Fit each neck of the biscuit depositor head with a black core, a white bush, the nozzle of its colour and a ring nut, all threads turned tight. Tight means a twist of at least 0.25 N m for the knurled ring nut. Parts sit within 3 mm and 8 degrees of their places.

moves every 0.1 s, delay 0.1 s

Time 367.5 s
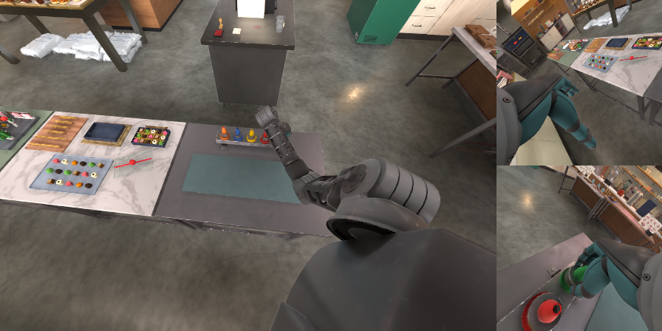C562 R542683397499600502596500527039t513519624i523573625m505572625r490543556e556645305 L378596220499600500587500451096t515512623i521394624m504394625r487393622e425599138 E440562

R500500501499474499500t502496500i500505500m500506500r500499503e527502490
R500500501499457500500m501506500r500498506
R501500499500447500500t502500500i500502500r500497507
R500500499500444500500m501501500r500499506e562491483
R499500500500444500500m500499500r500500504
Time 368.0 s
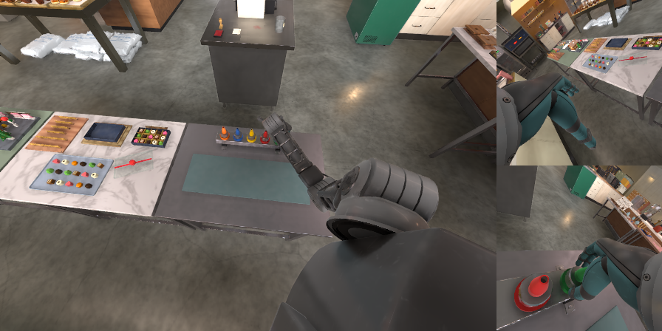C562 R541683397500600502566499575050t514514624i523578625m506579625r490540561e573645298 L378596220500600500587500451096t515512623i521394624m504394625r487393622e425599137 E440562

R499499501500444500500m500499500
R499499500500444501500r500500502e559467508
R500499500500446501500
R501499501500450501500
R500499501500454500500
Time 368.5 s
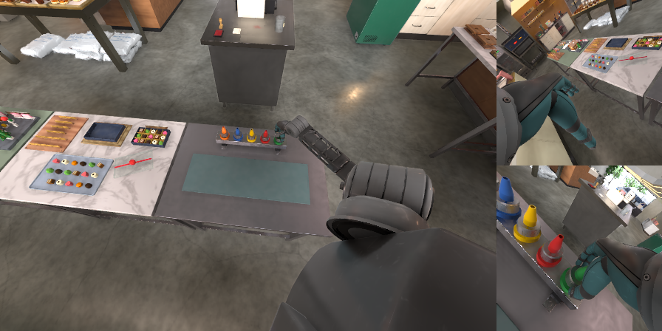C562 R541683397500600502469499595049t515515624i523579625m506579625r490540566e604631300 L378596220500600500587500451096t515512623i521394624m504394625r487393622e425599138 E440562

R500499501500457500500
R501500501499460500500e507470529
R501500501499461500500
R499500500499460501500
R499499500500456501500
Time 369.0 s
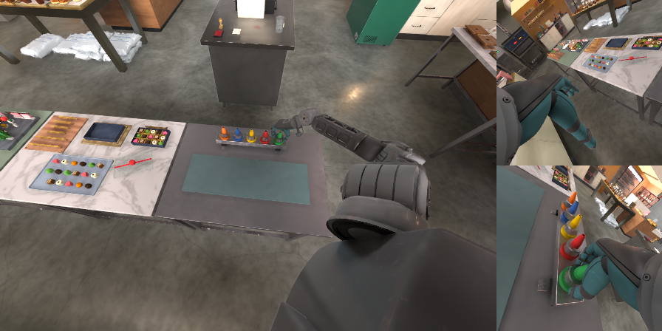C562 R541684396501600501411500545049t515515624i523579625m506579625r490540566e612612315 L378596220499600500587500451096t515512623i521394624m504394625r487393622e425599137 E440562

R499499500500451500500
R499500500500448500500
R499500501500447500500
R500500500500448500500
R500499500500450499500
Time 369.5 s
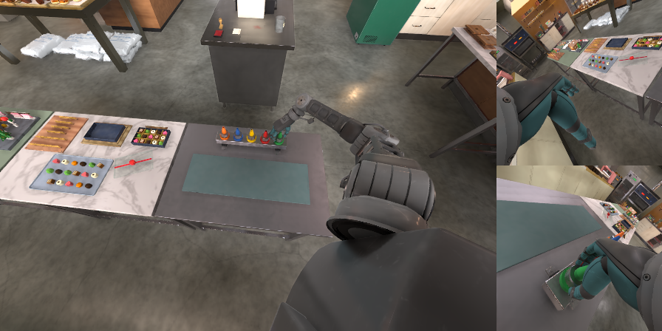C562 R541684397499600502409500458049t515515624i523579625m506579625r490540566e597610332 L378596220499600500587500451096t515512623i521394624m504394625r488393622e425599137 E440562

R500499500500460499500
R500499501499479499500
hold
R501501499
hold
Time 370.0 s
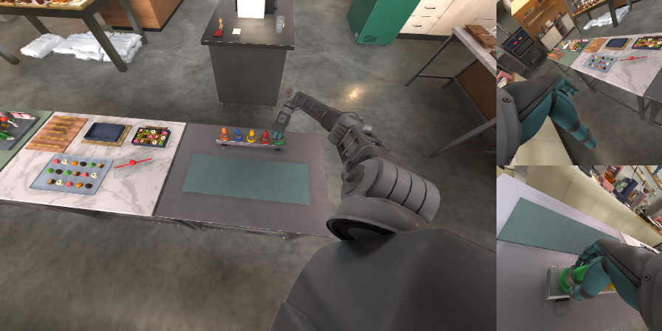C562 R541683397499600501445501416049t515515624i523579625m506579625r490540566e582609341 L378596220499600500587500451096t515512623i521394624m504394625r487393622e425599137 E440562

hold
Rt500505500i500495500m500495500
R500501500
R500501500501501500500i500495500m500495500
R500500500501502500500t500499500i501500500m501500500
